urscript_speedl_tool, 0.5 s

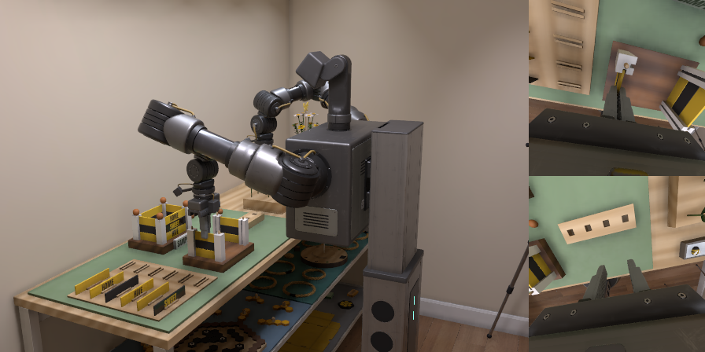R -8 537 2003, 0 100 0, 46 0 89, 37. L -193 610 1640, 0 100 1, 46 0 89, 3. Base. Camera 727, 0 25 97, 100 2 0

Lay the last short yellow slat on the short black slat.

speedl(in_tool([0.000, 0.000, 0.000, 0.00, 0.00, 0.00]), a=5) # right
rq_move(168) # right
speedl(in_tool([0.000, 0.000, -0.002, 0.00, 0.00, 0.00]), a=5) # left
rq_move(201) # left
set_base([0.000, 0.000, 0.000])
